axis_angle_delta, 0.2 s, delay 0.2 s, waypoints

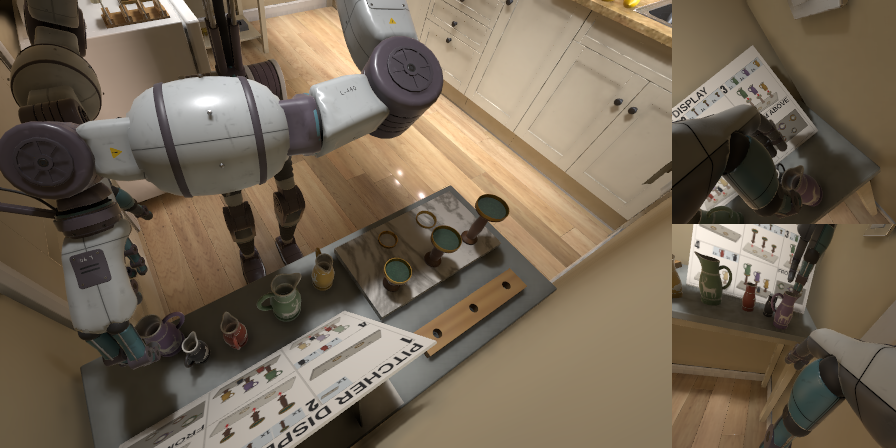R 300 -319 25, 10 20 -97, 97 -25 5, 119, tips 21 -14 152, 30 130 154, 6 130 155. L 538 -315 139, 0 0 -100, -100 4 0, 67, tips 22 -14 153, 29 -102 155, 5 -102 154. Base. Camera 792 -145 640, -49 30 -82, 44 89 7

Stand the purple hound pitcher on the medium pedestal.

right position: 0.0 0.0 0.0; thumb: 0.0 0.0 0.0; index: 0.0 0.0 0.0; middle: 0.0 0.0 0.0
left position: 0.0 0.0 -0.1; rotation: 0.28 -0.01 -0.96 0.9; gripper: 6.8; thumb: 0.0 0.1 0.0; middle: 0.0 0.0 0.0
base: 0.0 0.0 0.0
